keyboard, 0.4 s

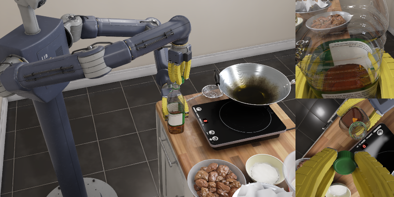R 90 875 1233, 1 100 -1, 63 0 78, 24. L 79 1096 1256, 16 24 -96, -99 0 -17, 72. Camera 2097, -3 62 79, 100 5 0

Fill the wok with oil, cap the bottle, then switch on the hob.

R> a12 f5 w35 q13 x24 L> x9
